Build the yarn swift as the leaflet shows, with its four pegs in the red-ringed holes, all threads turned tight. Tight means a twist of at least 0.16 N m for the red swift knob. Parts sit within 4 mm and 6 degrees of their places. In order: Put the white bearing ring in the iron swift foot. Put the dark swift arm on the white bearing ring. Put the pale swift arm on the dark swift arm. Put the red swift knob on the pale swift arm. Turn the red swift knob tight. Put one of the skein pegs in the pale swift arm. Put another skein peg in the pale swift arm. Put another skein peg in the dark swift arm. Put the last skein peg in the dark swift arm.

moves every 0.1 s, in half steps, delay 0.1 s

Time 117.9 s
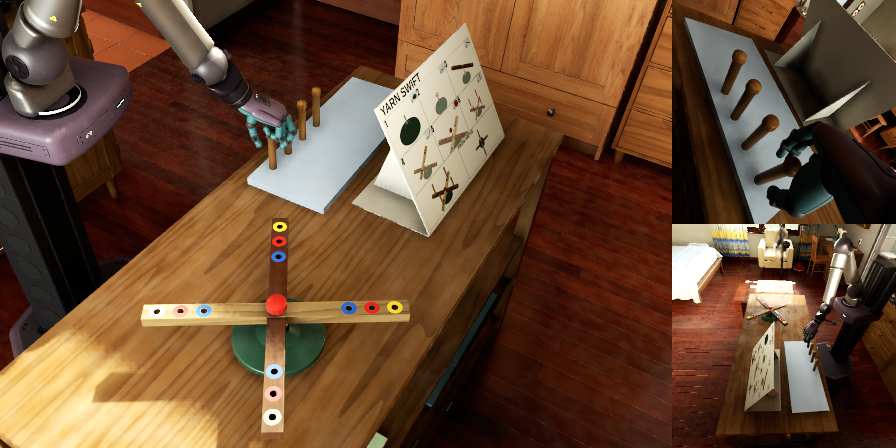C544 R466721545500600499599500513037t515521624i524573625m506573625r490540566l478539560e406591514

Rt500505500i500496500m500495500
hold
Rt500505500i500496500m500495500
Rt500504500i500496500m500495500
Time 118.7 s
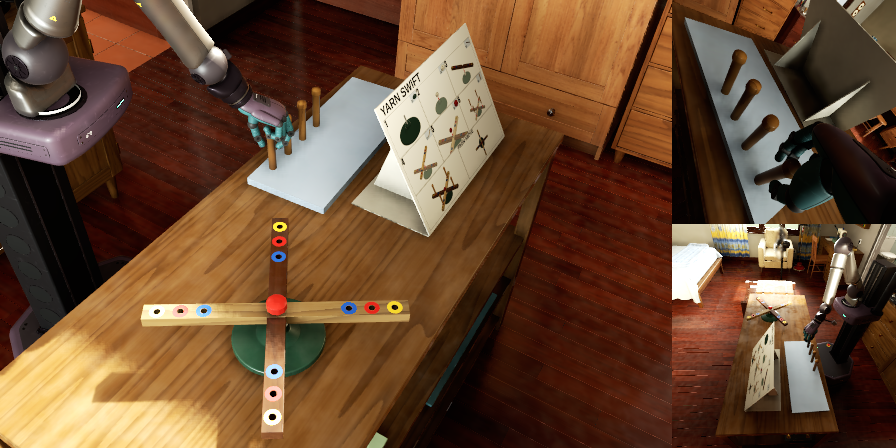C544 R466721545500600499599500513021t516528624i524566625m506563626r490540566l478539560e406591514

Rt500504500i500496500m500494499
Rt500504500i500496500m500494499
Rt500504500i500496500m500495500
Rt500501500i499500500m501500500
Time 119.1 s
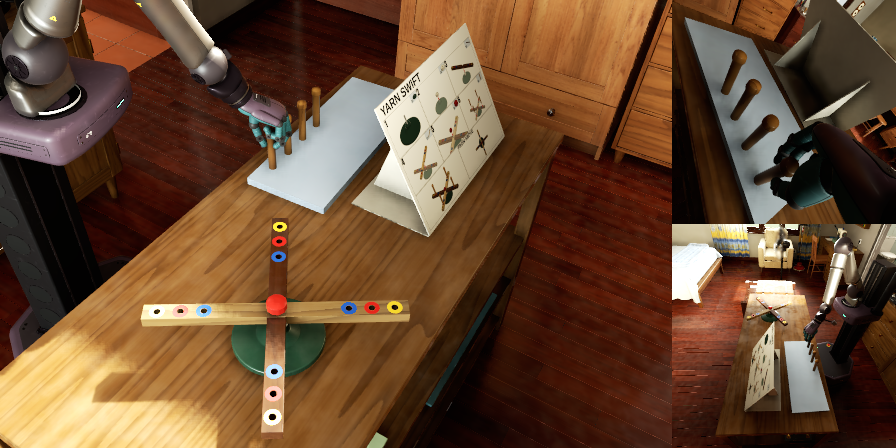C544 R466721545500600499599500513012t515532624i524561625m506557625r490540566l478539560e406591514

Rt501506498i499499499m500499499r500500499l500500499
Rt501512496i499496498m500496497r500500497l501500497
Rt501515495i499493498m499494497
Rt501513496r500500497l501501497
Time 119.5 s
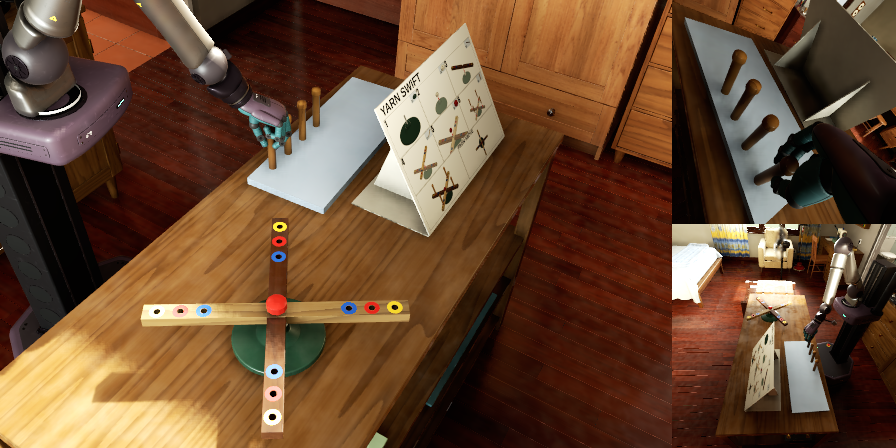C544 R466721545500600499599500513010t515533624i524561625m506556625r490540565l478539558e406591514

R498486500i498492498r500500497l501500498
R498462500i498491497m500495498l500500498
R505438483500504500500r500500497l500500498
R517424454500508500500l500500498
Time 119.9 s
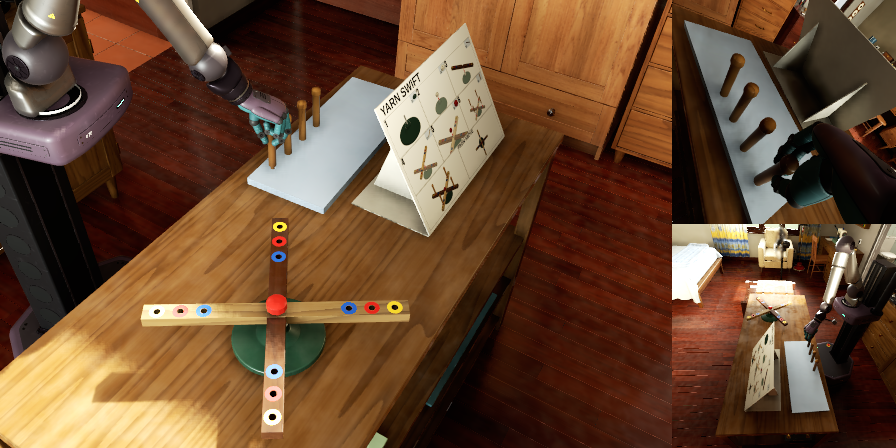C544 R466718545500600499599500513008t515535624i524561625m506554624r490540561l479540555e404590515

R534428421500514500500r500501497l500501498
R547440395500518500500
R554454378500520500500
R556464368500522500500t500512496m500496498r500501498l500501498
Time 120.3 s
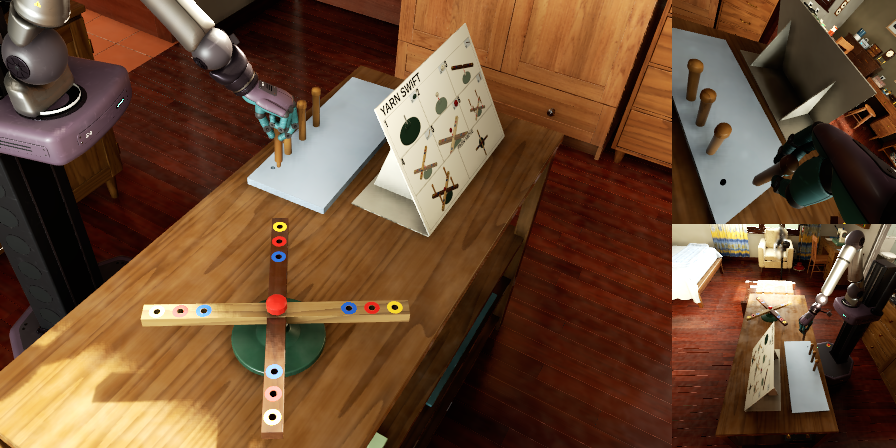C544 R472706532500600499600500505008t515534624i524561625m506554624r490541558l478541553e394583520

R557468362500524500500
R558472360500524500500
R560472361498524500500r499502499
R560472359498524500500
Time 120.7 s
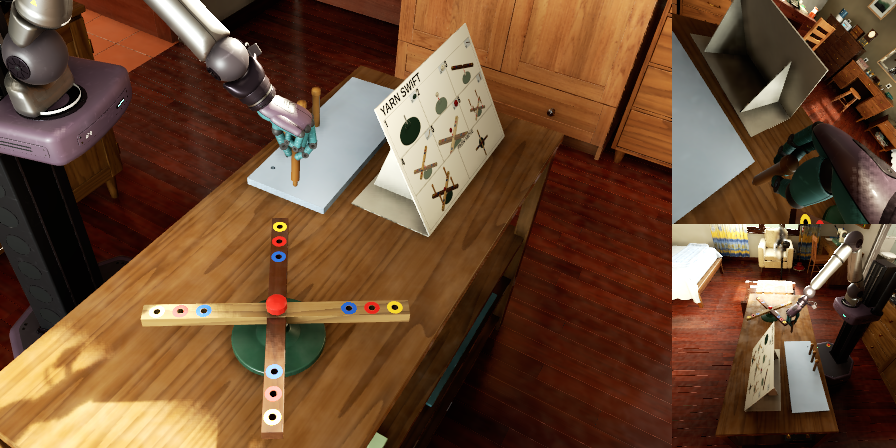C544 R483701509500600500600500491008t515534624i524561625m506554624r490542556l478541551e396584520

R562472359498524498500
R560472359498526498500
R560472359498526498500
R560472361500524500500
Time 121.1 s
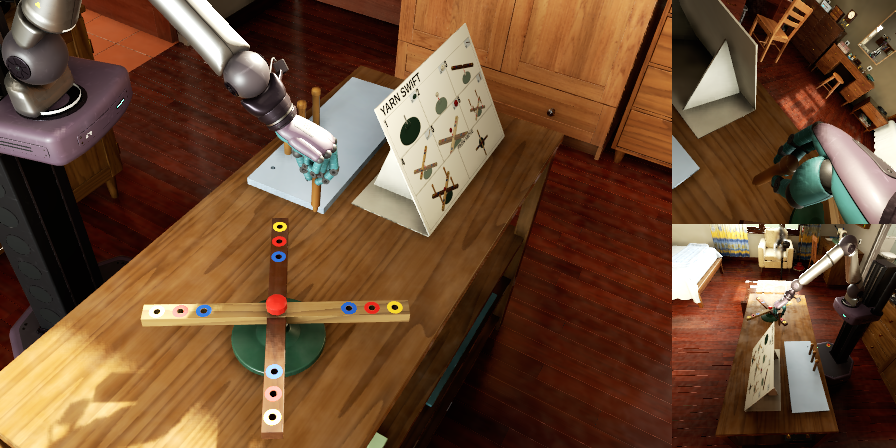C544 R494697484500600499597500476008t515534624i524561625m506554624r490543556l478541551e403588518

R562472361500524500500e567554482
R560474361498524500500
R559476365498524498500
R557478366498524498500
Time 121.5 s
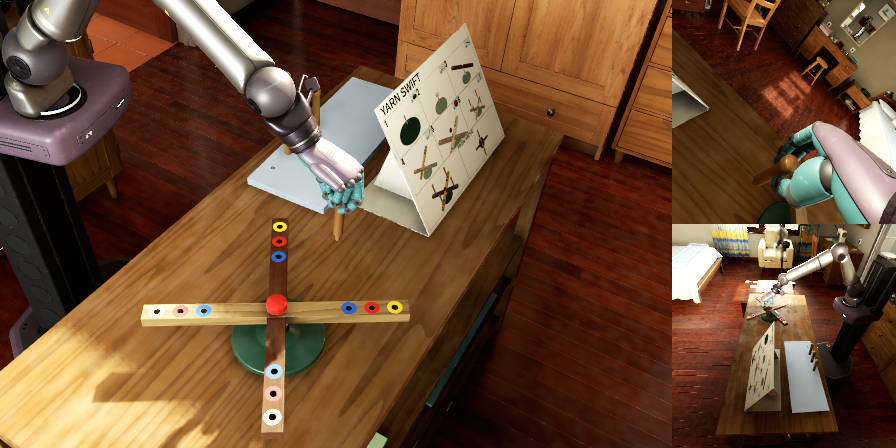C544 R504692461500600499593500463008t515534624i524561625m506554624r490543556l478541551e414597515

R556484370498522498500
R555492376498522500500
R545506397498518500500
R533520425498514500500
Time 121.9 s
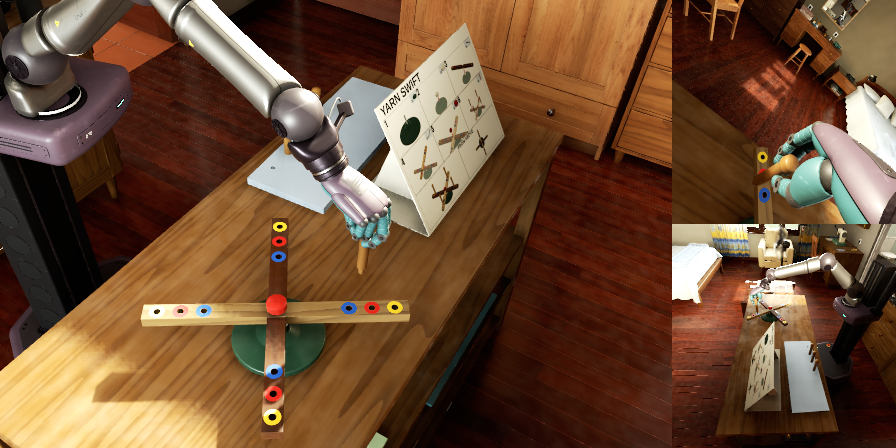C544 R514690438500600499587500451008t515534624i524561625m506554624r490543556l478541551e424610507

R519524457500508498500
R508516481
R501506494
hold
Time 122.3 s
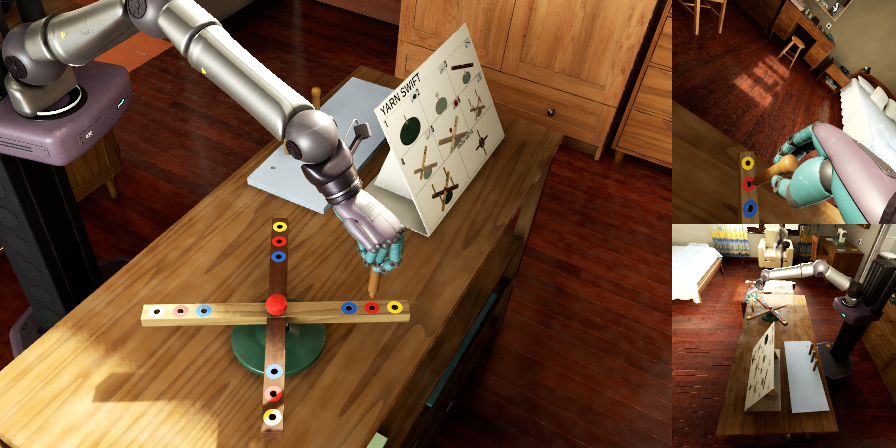C544 R518694431500600499584500446008t515534624i524561625m506554624r490543556l478541551e429621501

hold
R494510499499500496500t500512496i499491497m500497499
R493520497500500492500
R491528496500500492500
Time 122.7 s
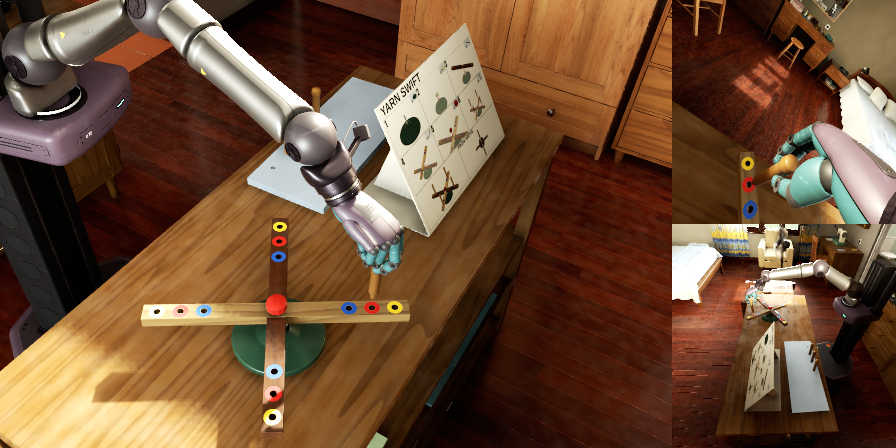C544 R518695430501600499584498446008t515535624i524561625m506555625r490543556l478541551e429621501

R493528497502500492500
R494528499
R496526499500500498500
R498522500
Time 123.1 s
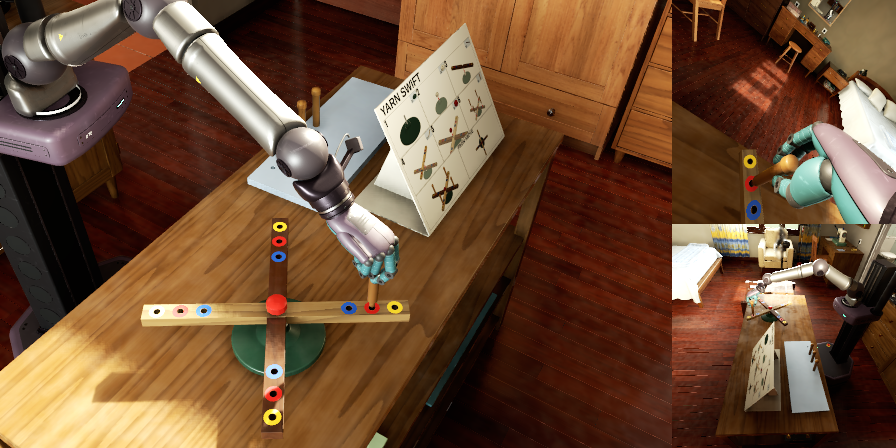C544 R517700430505600499584495446008t514535624i525561625m506555625r490543556l478541551e428621499

R498520502
hold
hold
R498500500
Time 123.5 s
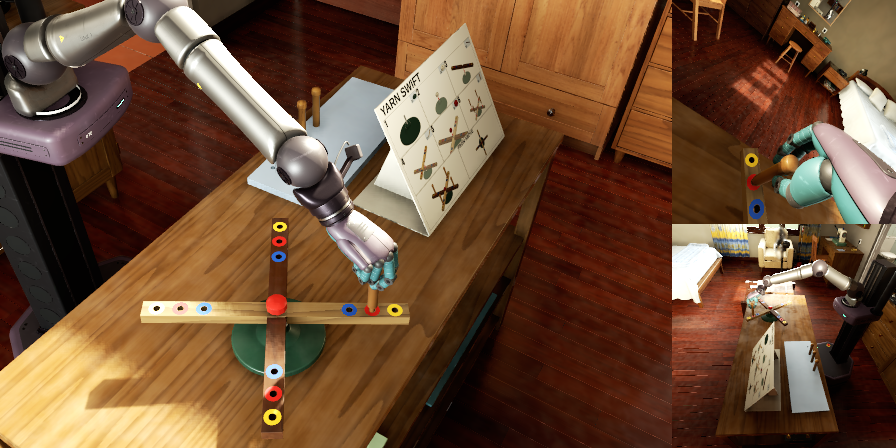C544 R517703430505600499584495446008t514535624i525560625m506555625r490543556l478541551e428622499

hold
hold
R502504498501500506500t502514495i497490496m500495497
R508508500500500512500t503518494i497488496m500493497
R508516502
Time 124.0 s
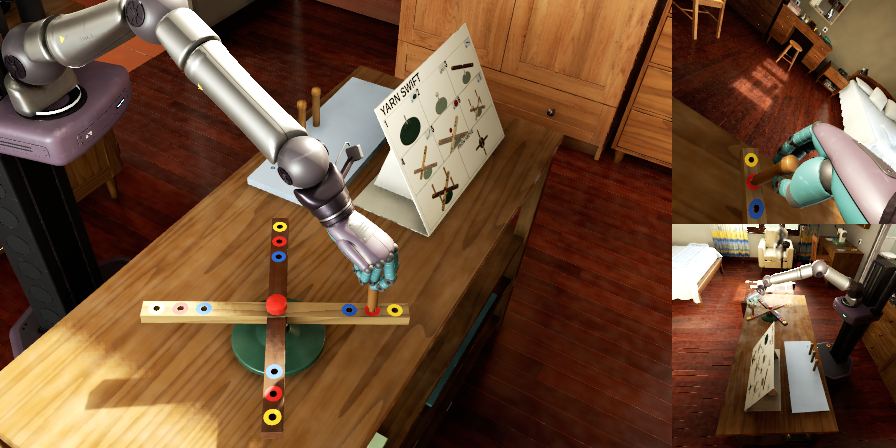C544 R517704429503600499584497446008t514535624i524560625m506554625r490543556l478541551e428623498

R504520503i498487496m500493497
R500526502
R498526502
R498522502
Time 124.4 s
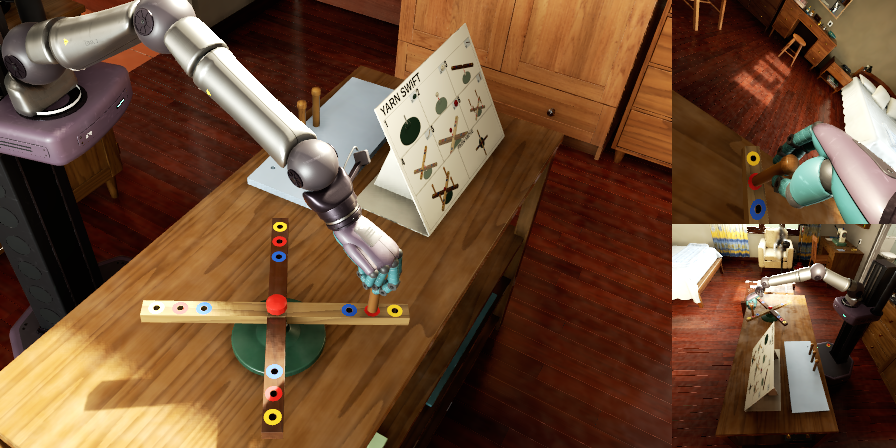C544 R518707430500600499584500446007t515535624i525560625m506554625r490543556l478541551e431627499

R498510502
R493502503502500498500
R491494502503500496500
R489490502501500494500
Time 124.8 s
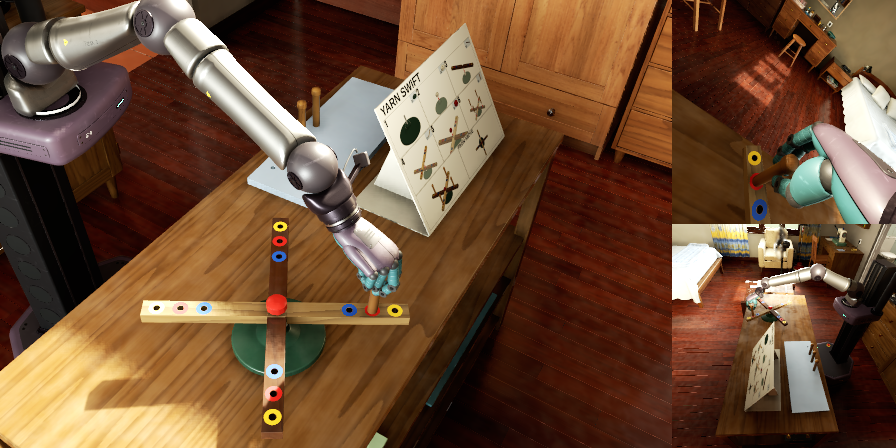C544 R518707430500600499584499446007t515535624i525560625m506554625r490543556l478541551e431627498

R490490500501500494500
hold
R496494499
hold
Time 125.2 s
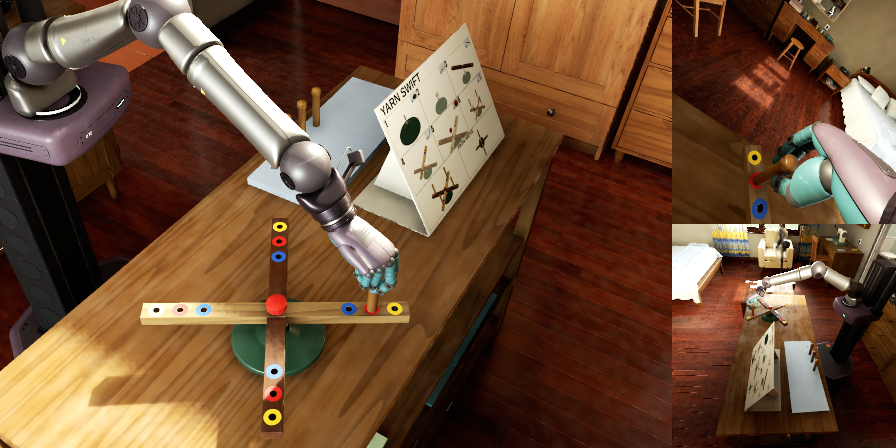C544 R517706430503600500584497446007t515535624i525560625m506554625r490543556l478541551e429624498

hold
hold
hold
R498496502
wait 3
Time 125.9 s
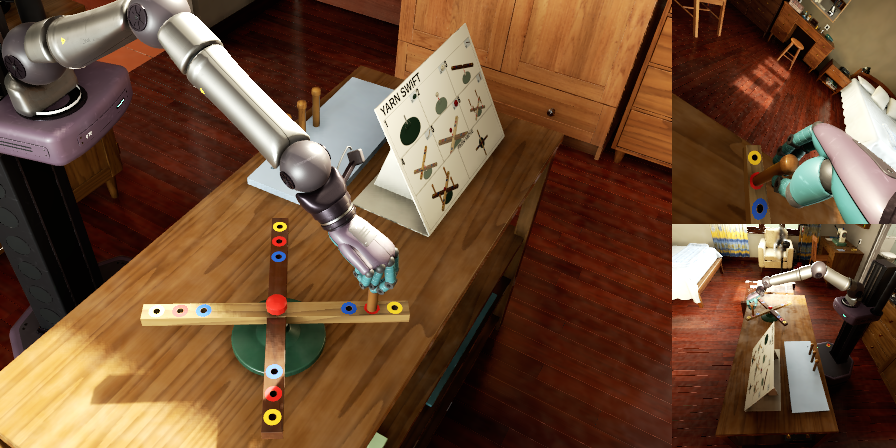C544 R517706430503600500584497446007t515535624i525560625m506554625r490543556l478541551e429624498

Rt502514495i497490496m500496498
Rt501505499i499497499m500499499
Rt500499500i500501500m500501500
Rt500497500i500503500m500503500
Rt500495500i500505500m500505500
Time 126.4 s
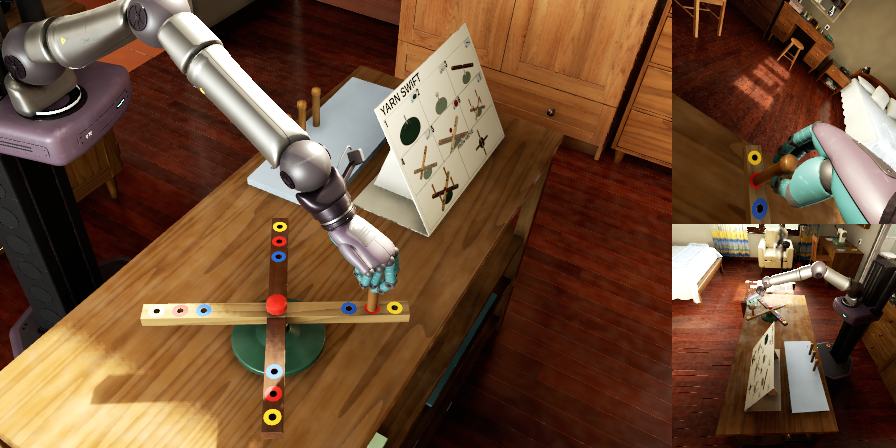C544 R517706430503600500584497446010t515533624i525562626m506555625r490543556l478541551e429624498

Rt500485500i500514500m500520500r500498504l500499504
Rt500488500i499510500m500517500r500499504l500499503
Rt500493500r500498507l501498506
Rr500500504l501500503
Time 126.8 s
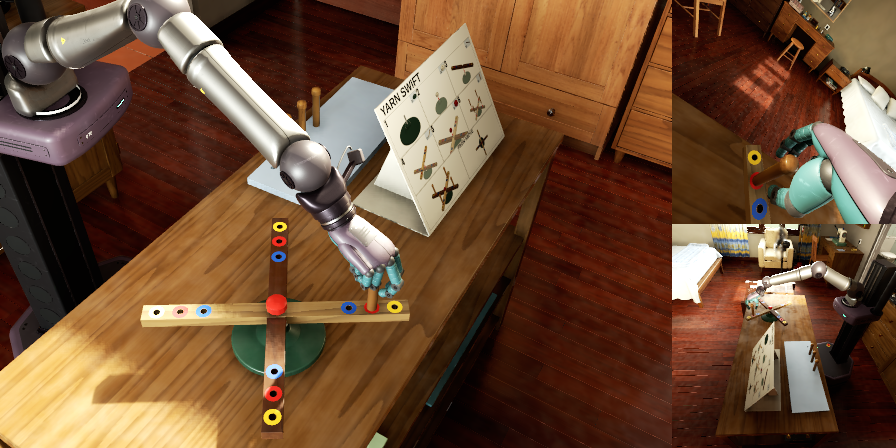C544 R517706430503600500584497446037t515521624i524574626m506572625r490542559l478540554e429624498

Rm500500501r500500503l500500503
Rr500500502l500500502
Rr500500502
R498494502r500500502
R498476502l501500501
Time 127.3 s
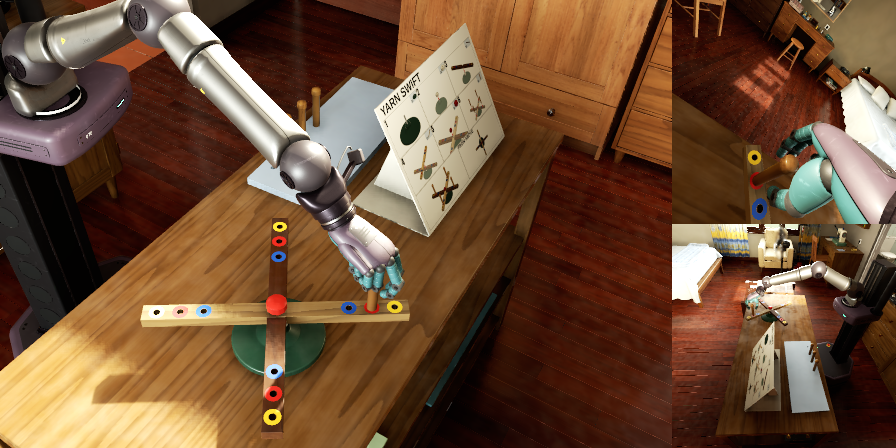C544 R517706430503600500584497446038t515520624i524574626m506573626r490541564l478540558e429624498

R498450502r500499501e498486512
R497420504e493474517
R493404513r500499501e487460524
R483414546e479438547
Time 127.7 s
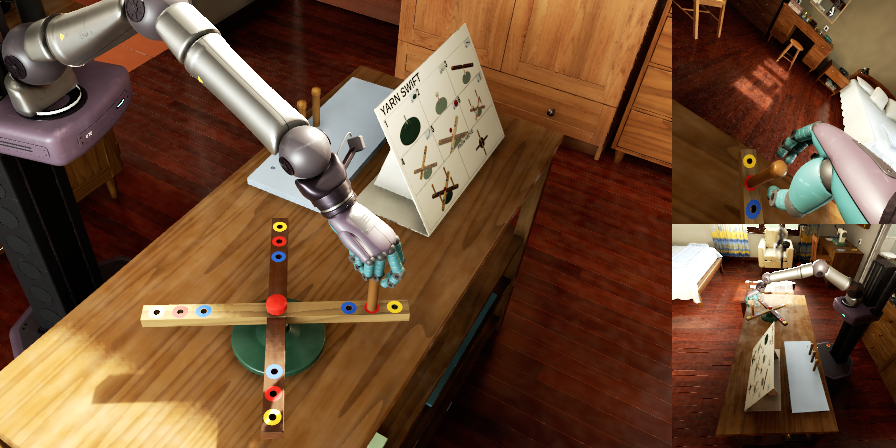C544 R517699430503600500584497446038t515520624i524574626m506573626r490540566l479539559e428621500

R469442584
R459474616
R454494632500498500500
R453506638500496500500
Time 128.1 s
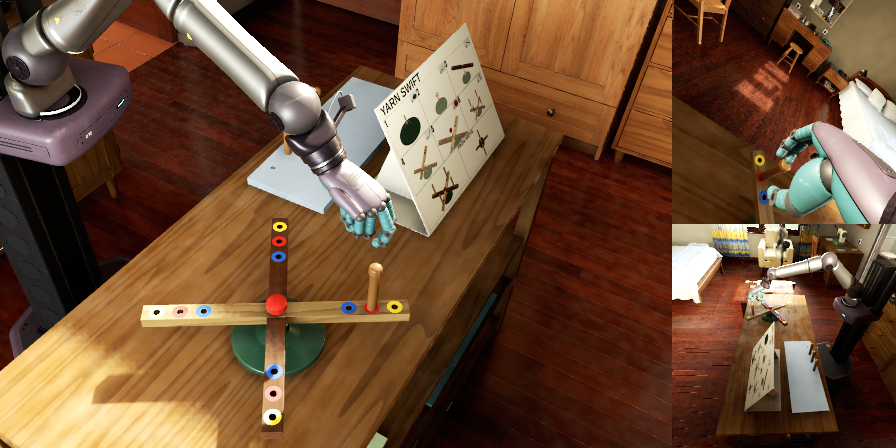C544 R513688444504600500584497446038t515520624i524574626m506573626r490540566l479540559e424609510

R451510639500492500500
R452512639500486502500
R451514639500482502500
R451514637500478502500
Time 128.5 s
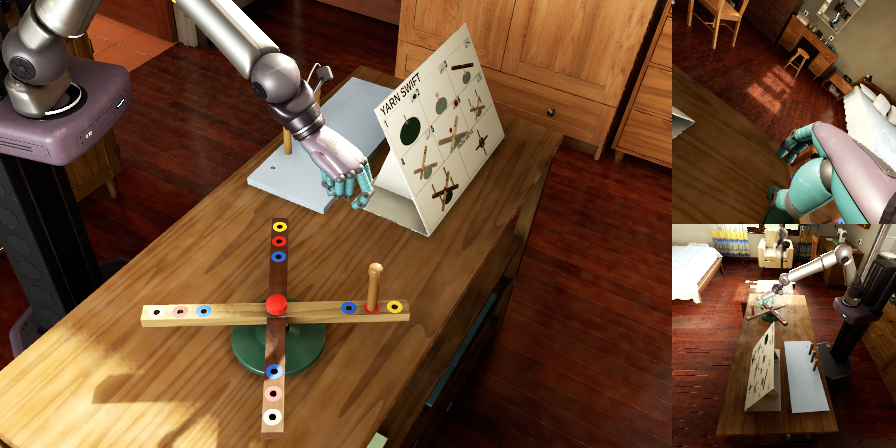C544 R506689465504600500586496450038t515520624i524574626m506573626r490540566l479540559e416597523

R451514637500474502500
R451512637500470502500
R453512638500468502500
R453512638500466502500
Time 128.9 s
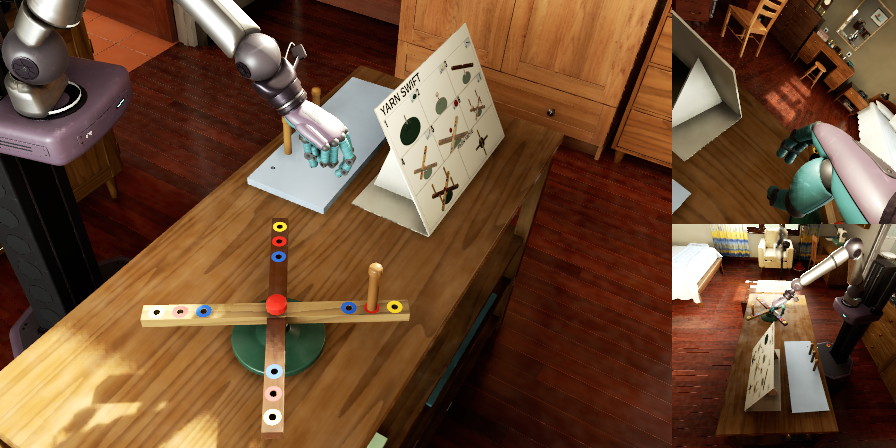C544 R497692489503600499593497463038t515520624i524574626m506573626r490540566l479540559e406589530

R451512637500466502500
R451512639502464502500
R451512637502464502500
R453514636502464502500
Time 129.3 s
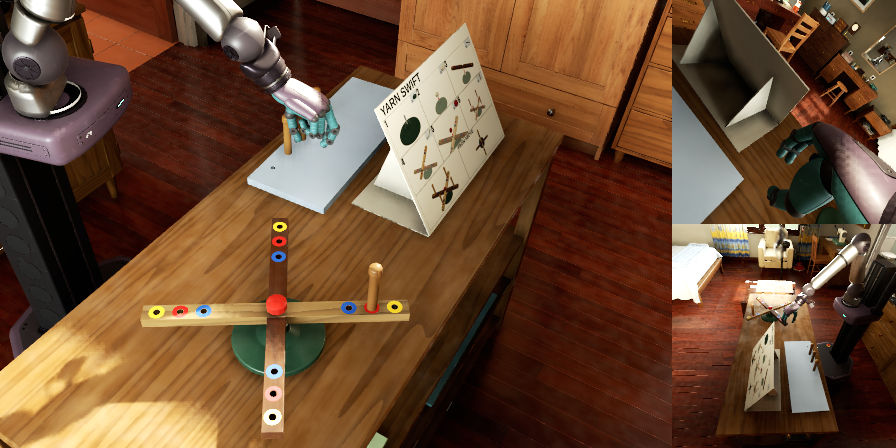C544 R488694516502600499599498485038t515520624i524574626m506573626r490540566l479540559e397584532

R454516634500466502500
R454518630500466502500
R455520628500468502500
R456524620502470502500
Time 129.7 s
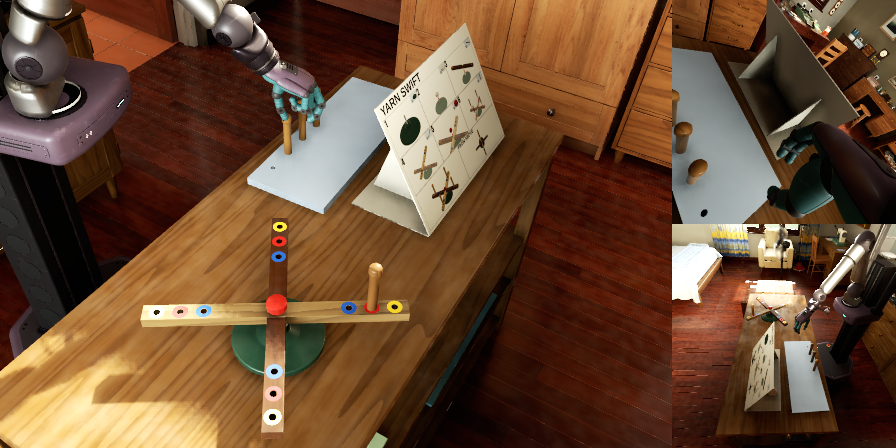C544 R481697539501600499600499506038t515520624i524574626m506573626r490540566l479540559e393581535

R460528610502472502500
R469532584502478500500
R478534559502484500500
R488524528
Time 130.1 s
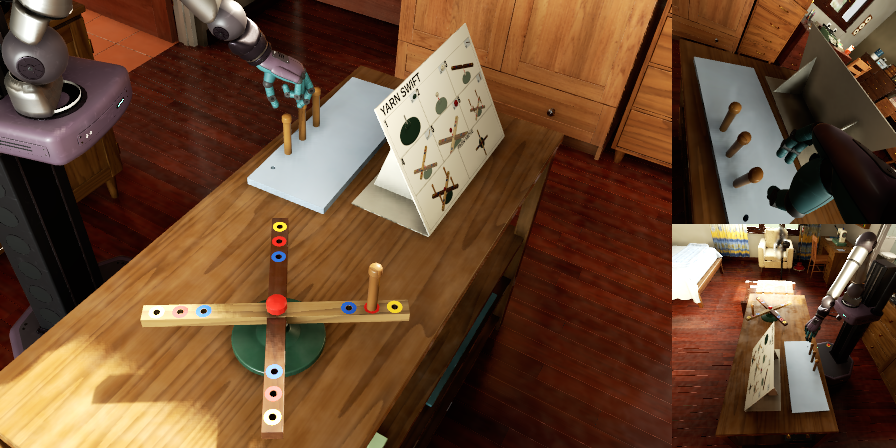C544 R475703557500600500598500521038t515520624i524574626m506573626r490540566l479540559e393582537

hold
R496502501
R496500499500500500500
hold
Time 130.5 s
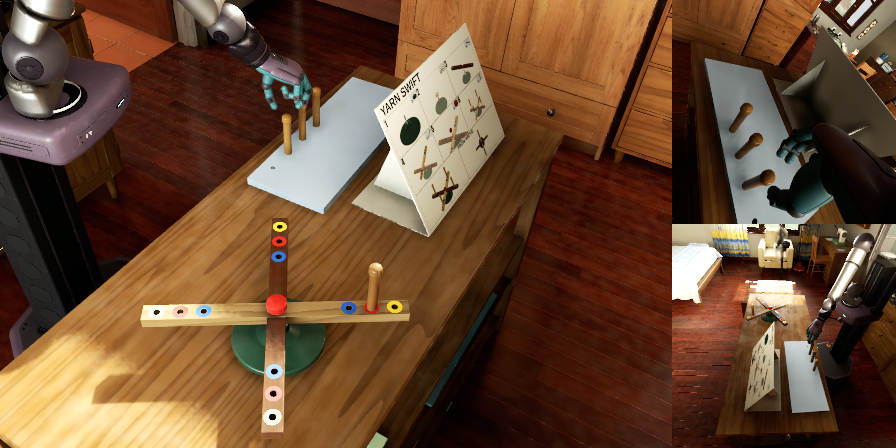C544 R474705559500600500597500523038t515520624i524574626m506573626r490540566l479540559e396583536

hold
R498518498
R498540498
R498560498
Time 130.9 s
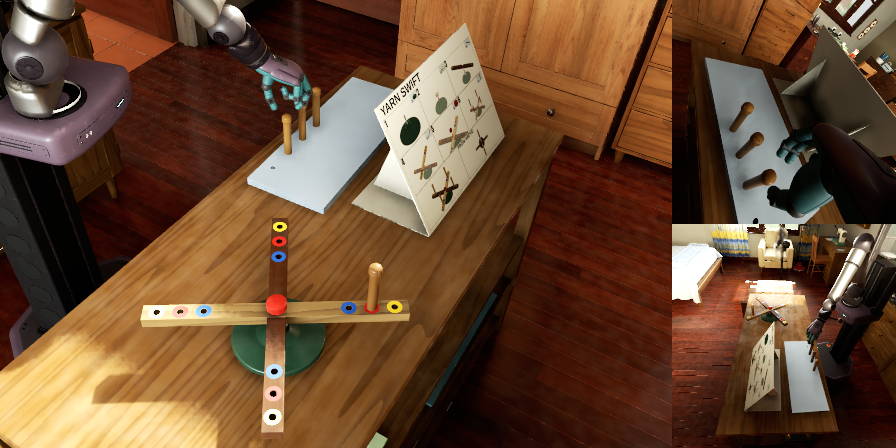C544 R474707559500600500597500523038t515520624i524574626m506573626r490540566l479540559e397583536

R498566498e561536469
R496562497e559538469
R496554499e552536473
R496536499
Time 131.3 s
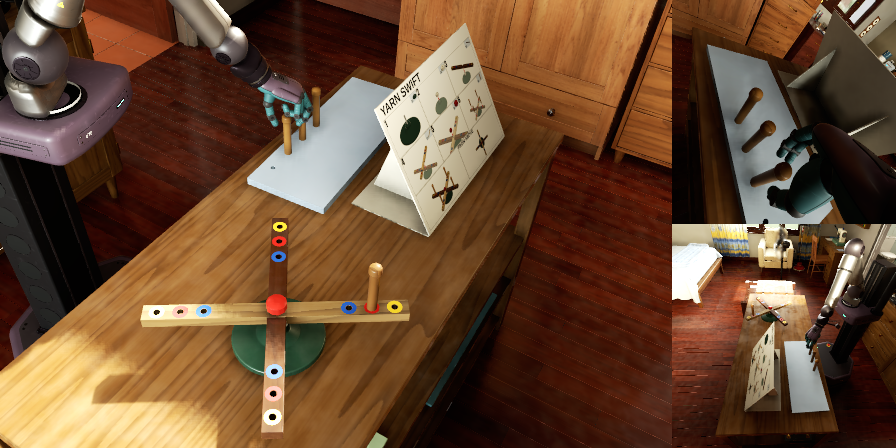C544 R474718559500600500597500523038t515520624i524574626m506573626r490540566l479540559e406589532

hold
hold
hold
hold
hold
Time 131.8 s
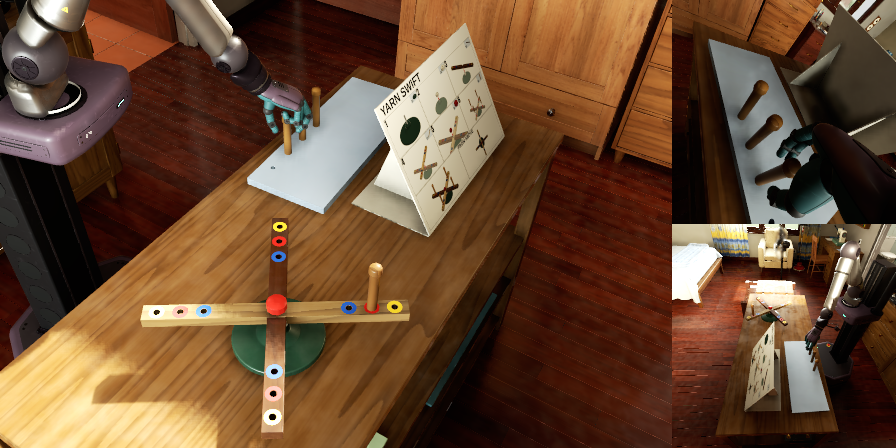C544 R474721559500600500597500523038t515520624i524574626m506573626r490540566l479540559e411592529

R498500498
R499500496
hold
R498498498
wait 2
Rt500505500i500494500m500494500
hold
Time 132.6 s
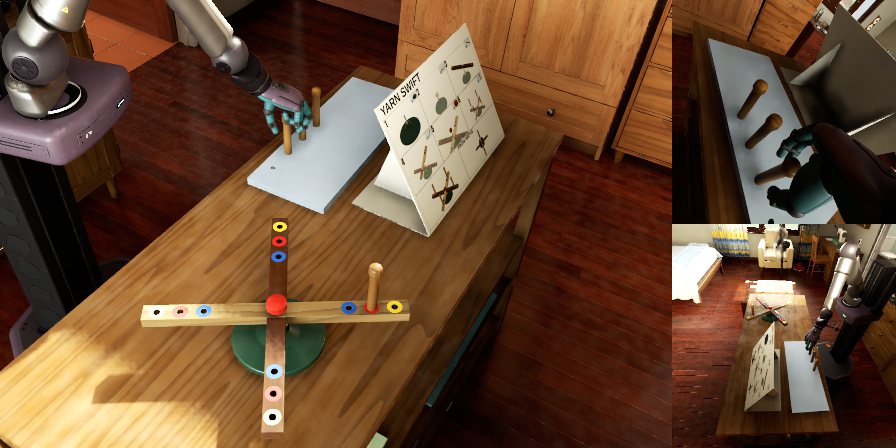C544 R474721559500600500597500523038t515520624i524574626m506573626r490540566l479540559e411592529

Ri500494500m500494500
Rt500504500i500494500m500494500
Rt500504500i500494500m500494500
Rt500504500i500494500m500494500
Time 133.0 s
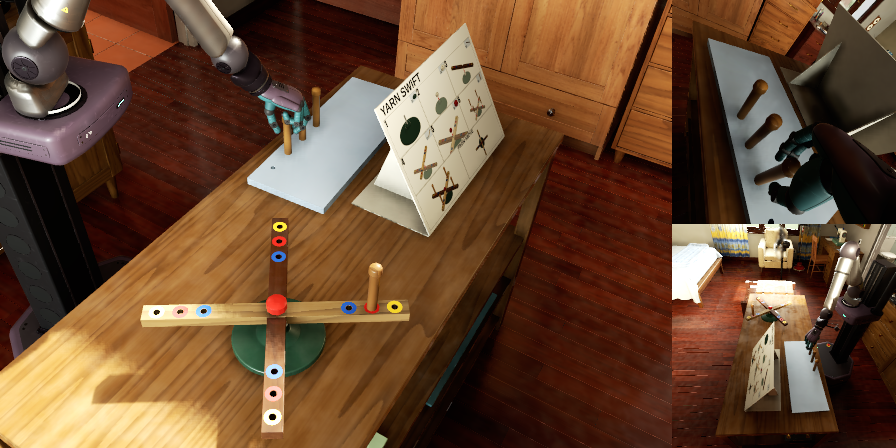C544 R474721559500600500597500523025t515526624i524566626m506566626r490540566l479540559e411592529

Rt500504500i500494500m500494500
Rt500504500i500494500m500494500
Rt500504500i500494500m500494500
Rt500499500m500498499
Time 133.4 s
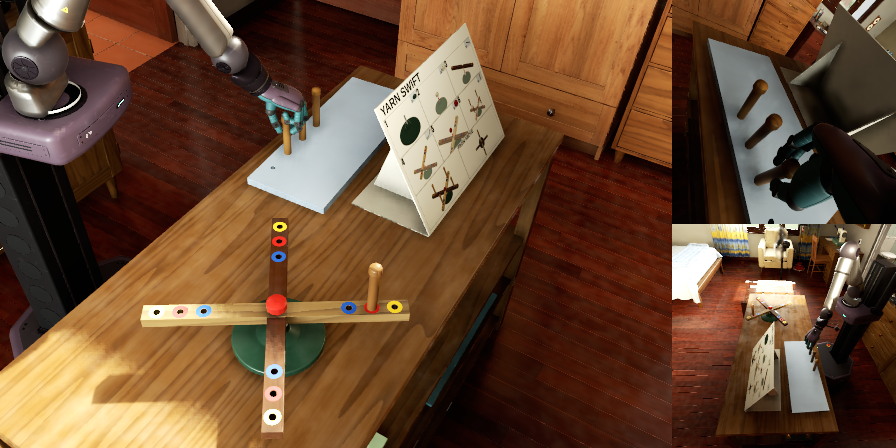C544 R474721559500600500597500523013t515530624i524559626m506558626r490540566l479540559e411592529

Rt500506498i499497498m500497498r500500499
Rt501512496i499496497m500496497r500500497l500500498
Rt502517495i499495497m499494497
Ri499494498r500500497l501500497
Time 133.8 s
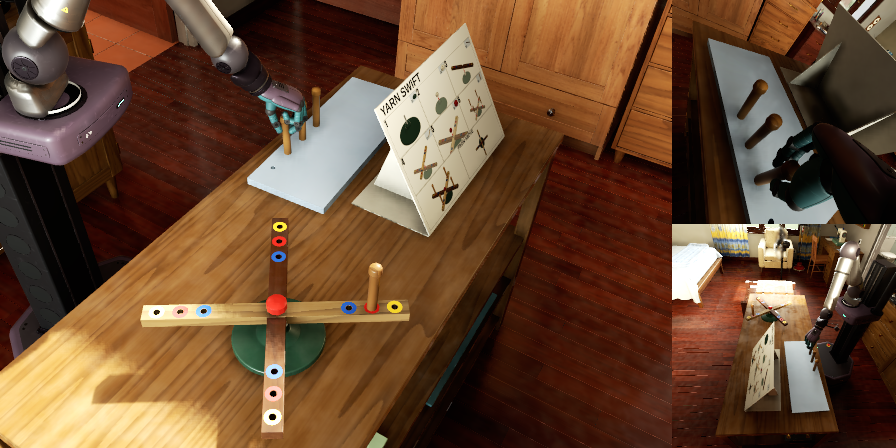C544 R474721559500600500597500523012t515530624i524557625m507556625r490540566l479540559e411592529

R498484500t501514496r500500497
R498462500i498493498l501501498
R493438482500504500500r500500497l500500498
R483426452500512500500
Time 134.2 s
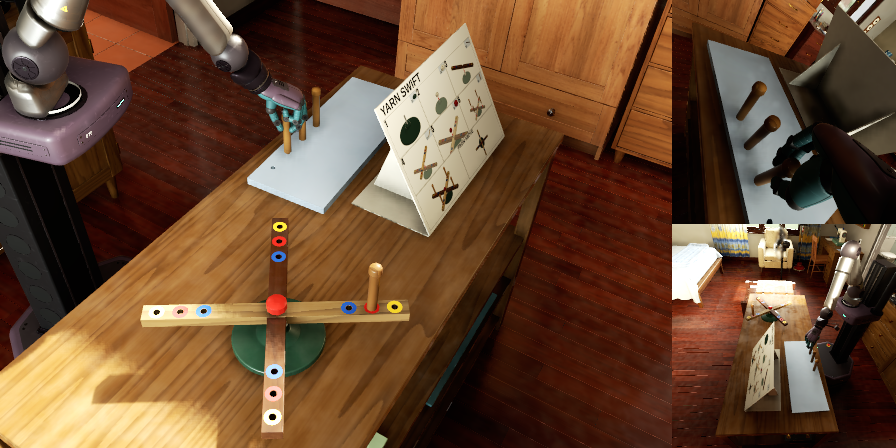C544 R474719559500600500597500523009t515532624i524558625m506556625r490540562l479540555e409591530

R474430415500520500500i498492497r500501497l500500498
R466442390500528500500
R460458372500532500500r500501498l500501498
R458466361500534500500
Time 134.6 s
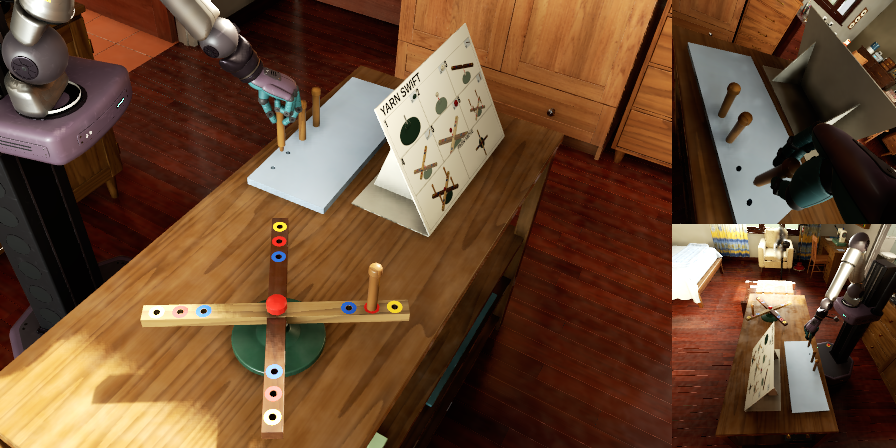C544 R471708548500600500599500514009t515532624i524558625m506556625r490540558l478540553e396583529

R456472357500536500500r500501498l500501498
R455474355500536500500
R455476355500536500500
R453476352500538502500r500502499l500501500
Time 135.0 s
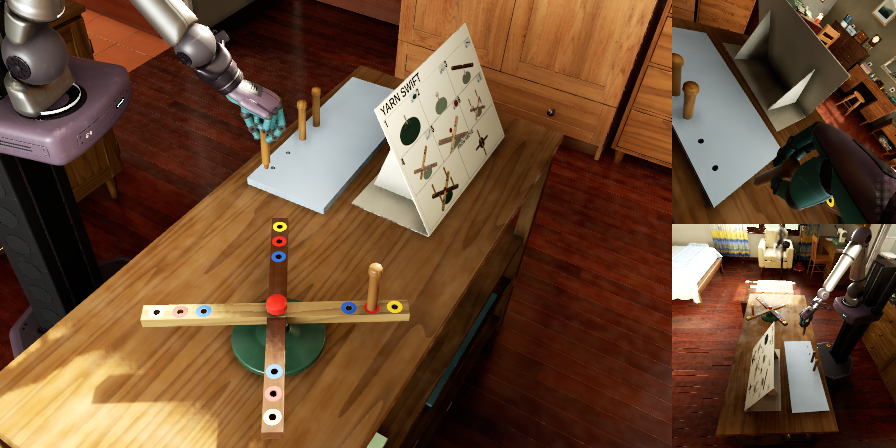C544 R465703527500600500600500495009t515532624i523558625m506556625r490541557l478541551e385579523

R454476350498538502500
R453476352498538500500
R455476353498536500500
R455476353500536500500
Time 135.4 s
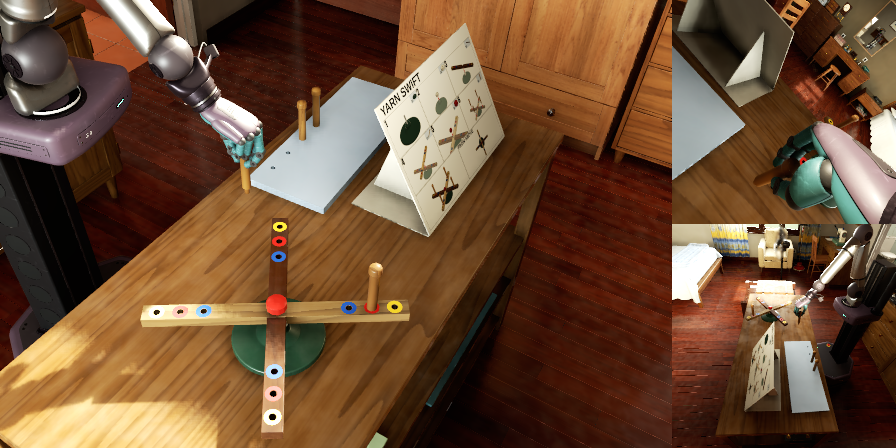C544 R456698499500600500596500471009t515532624i523557625m506556625r490543556l478542551e377577519

R455476353500536500500
R453476352500538500500
R453478352500538500500
R455478355500538500500
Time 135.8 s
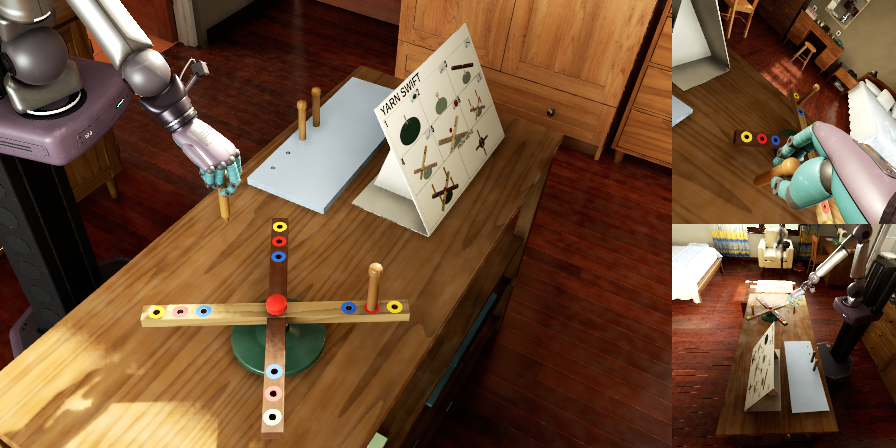C544 R450695477500600500588500453009t515532624i523557625m506556625r490543556l478542551e374577516

R456480357498536502500t500513496e524510482
R456482361498536502500e530512479
R459490366498534500500e534516472
R460496372500532500500e536520462
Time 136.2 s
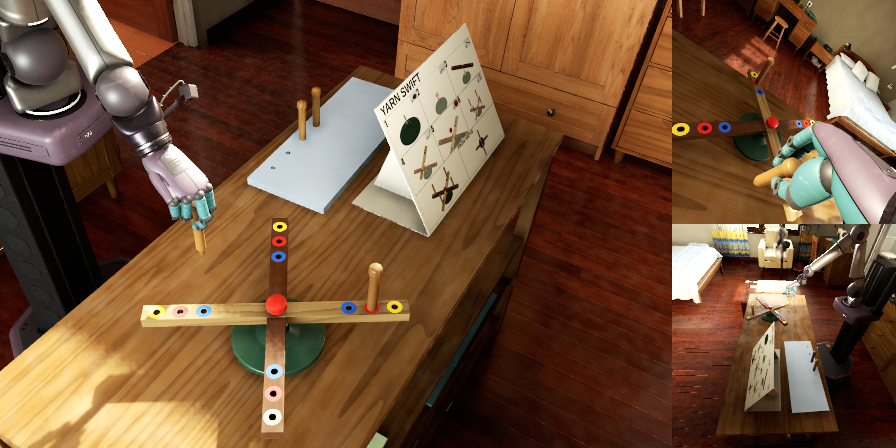C544 R442691449500600500574500433009t515532624i523557625m506556625r490543556l478542551e377578512

R466508392500528500500
R474522422500520500500
R484526454498512500500
hold
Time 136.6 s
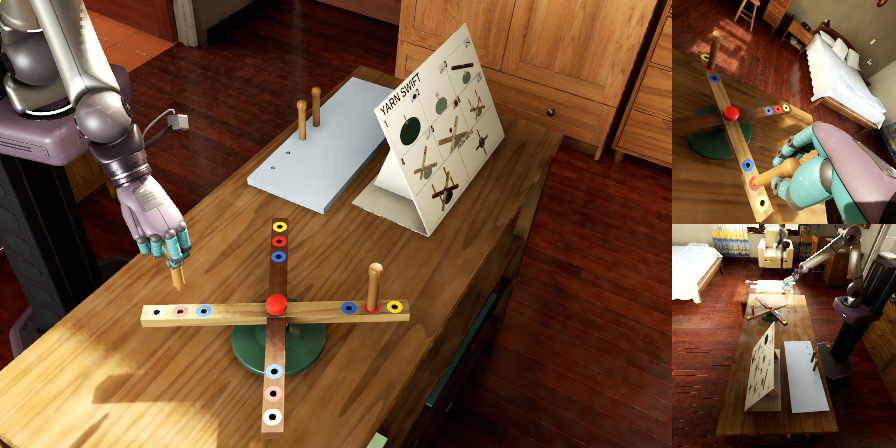C544 R436692429500600501562501421009t515532624i523557625m506556625r490543556l478542551e382582505

hold
R498500502
hold
hold
hold
